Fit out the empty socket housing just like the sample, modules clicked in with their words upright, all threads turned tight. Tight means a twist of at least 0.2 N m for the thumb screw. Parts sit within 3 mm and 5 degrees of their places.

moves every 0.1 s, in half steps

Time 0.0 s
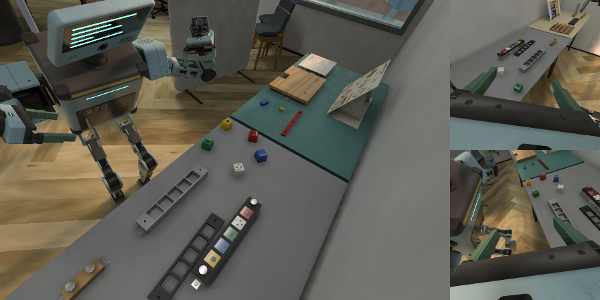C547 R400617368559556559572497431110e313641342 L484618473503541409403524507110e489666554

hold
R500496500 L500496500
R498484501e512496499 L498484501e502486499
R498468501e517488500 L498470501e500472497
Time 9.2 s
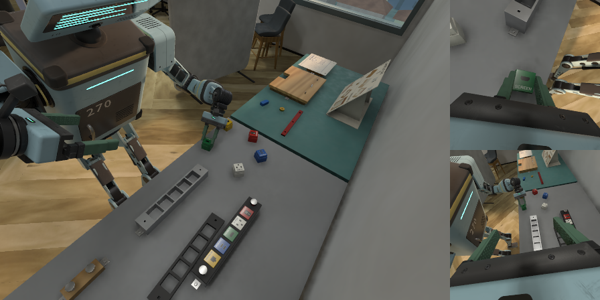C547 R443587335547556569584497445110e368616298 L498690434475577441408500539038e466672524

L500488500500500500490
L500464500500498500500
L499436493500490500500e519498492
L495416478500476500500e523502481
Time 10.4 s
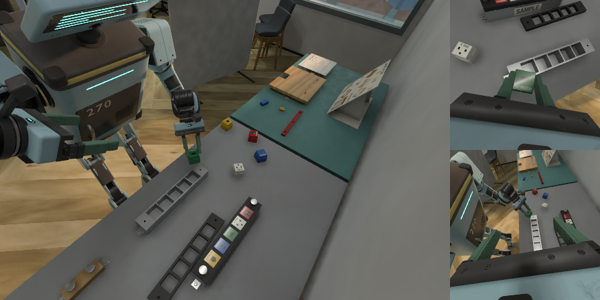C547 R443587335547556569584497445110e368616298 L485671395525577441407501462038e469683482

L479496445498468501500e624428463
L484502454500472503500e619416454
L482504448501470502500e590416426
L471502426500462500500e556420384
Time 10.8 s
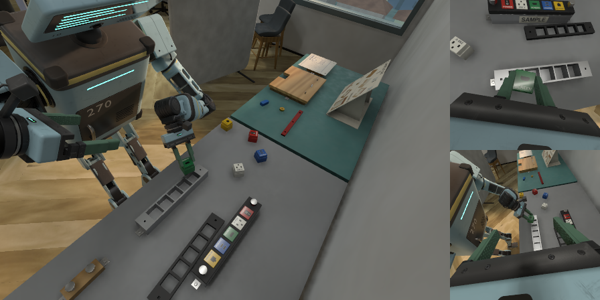C547 R443587335547556569584497445110e368616298 L481671385536577447417500444038e492667470

L463502409500458500500e518430358
L464512413501462502500e488448372
L470520430501470502500e478462405
L480530459498484501500e490472449
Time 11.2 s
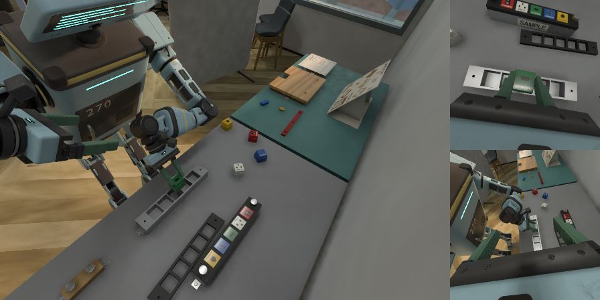C547 R443587335547556569584497445110e368616298 L473674365551577462439501421038e492654443

L492532483e504484486
L500522497e506492501
hold
L498500501500500500500
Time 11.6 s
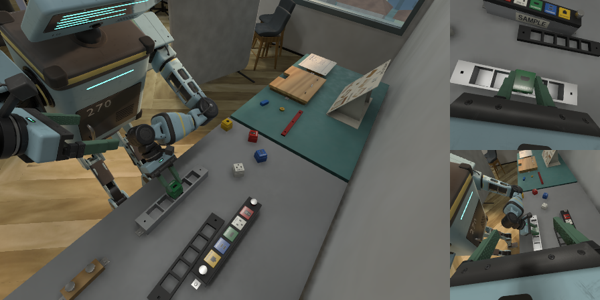C547 R443587335547556569584497445110e368616298 L473678363552577462440500420038e493652441

hold
L500502500
L502508503e504496502
L502512506e510492503
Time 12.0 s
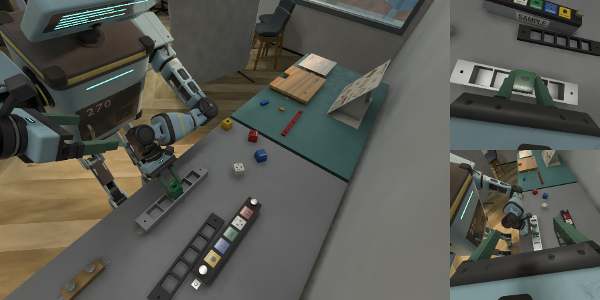C547 R443587335547556569584497445110e368616298 L472679363552577462441501420038e493652441

L501512504e508490501
L498514501e507490499
L499514498e506490498
L500514500e506492498
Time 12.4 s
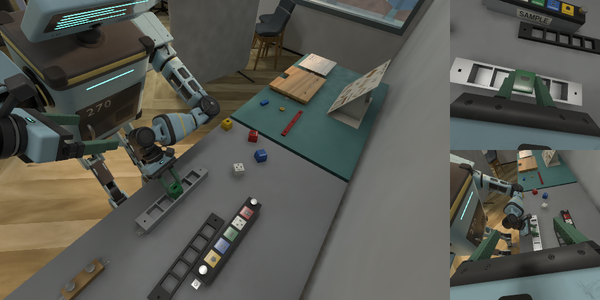C547 R443587335547556569584497445110e368616298 L473682364552577462441501420038e495650441

L500508500
hold
hold
hold
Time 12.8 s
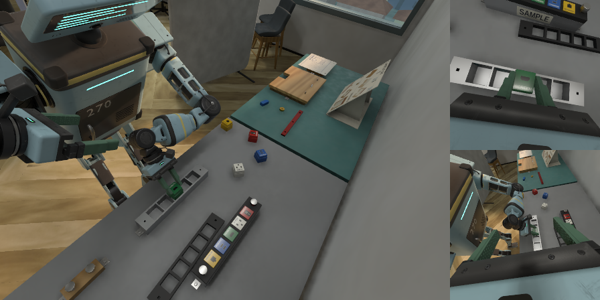C547 R443587335547556569584497445110e368616298 L473683364552577462440501420038e495649441

L500512500e500498500
L500524500e503494500
L497534500501500502500e506490498
L499542498502500503500e506490498
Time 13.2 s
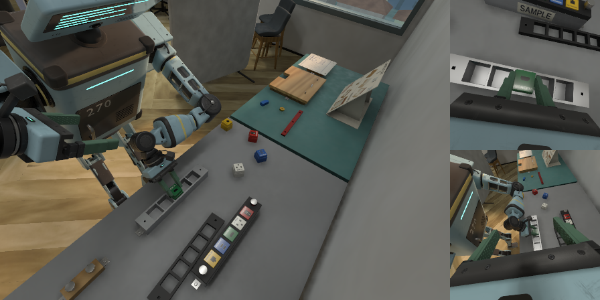C547 R443587335547556569584497445110e368616298 L473687364552577462441501419038e496648441

L499546498504502505500e504494499
L497544500e503498500
L497540500e500504503
L497538500e498508504
